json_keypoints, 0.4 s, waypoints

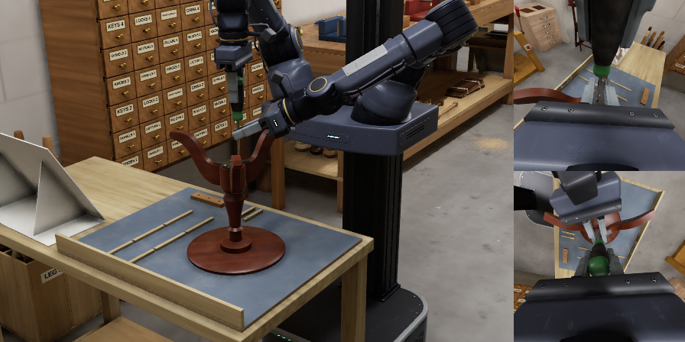R 541 23 420, -1 0 -100, 95 32 -1, 29. L 539 26 328, 42 -80 -43, -89 -46 0, 16. Base. Camera 1725 1027 848, -72 -58 -37, -62 79 -3
{"right": {"points": [541.3, 23.0, 540.4, 517.5, 15.2, 420.5, 563.7, 30.9, 420.2]}, "left": {"points": [488.8, 121.7, 379.4, 523.4, 17.2, 328.4, 555.2, 33.9, 328.4]}, "base": [0.0, 0.0, 0.000]}

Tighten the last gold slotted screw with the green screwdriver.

{"right": {"points": [540.5, 23.5, 538.6, 532.0, 30.6, 418.7, 549.2, 19.0, 418.5]}, "left": {"points": [473.1, 151.2, 395.6, 507.8, 46.6, 344.7, 539.6, 63.3, 344.8]}, "base": [0.2, 0.1, 0.000]}
